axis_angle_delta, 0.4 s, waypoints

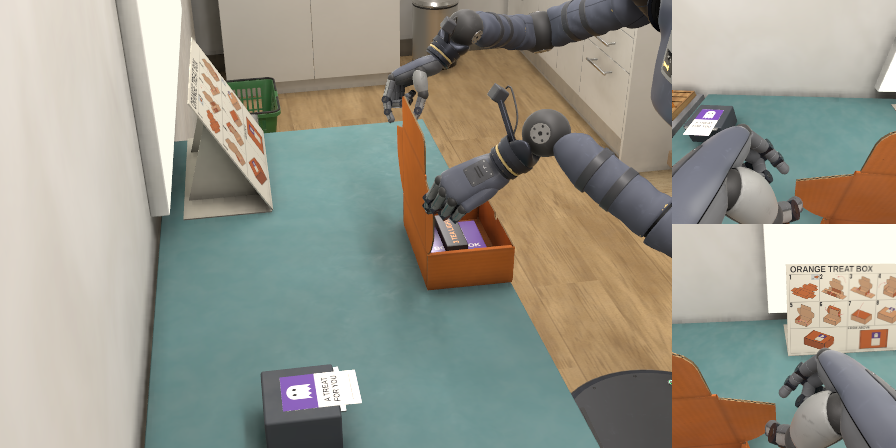R 597 -182 215, 20 53 -82, 94 -34 0, 16, tips 15 25 125, 15 69 125, 6 43 74, -10 40 66, -22 39 60. L 585 192 215, 23 -52 -82, -92 -40 0, 16, tips 15 -25 124, 15 -68 125, 6 -44 74, -10 -40 66, -22 -39 60. Base. Camera 842 1507 952, -5 -87 -50, -100 8 -4

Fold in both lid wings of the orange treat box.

right position: 0.9 1.7 -2.9; rotation: 0.55 -0.36 -0.75 0.8; gripper: 1.4; thumb: 0.0 0.2 0.0; index: 0.0 -0.1 0.1; middle: 0.0 0.0 0.1; ring: 0.0 0.1 0.0; little: 0.0 0.0 0.0
left position: 1.1 -2.0 -3.0; rotation: -0.49 -0.18 0.85 0.1; gripper: 1.5; thumb: 0.0 -0.2 0.0; index: 0.0 0.2 0.0; middle: 0.0 0.0 0.0; ring: 0.0 -0.1 0.0; little: 0.0 0.0 0.0
base: 0.0 0.0 0.0
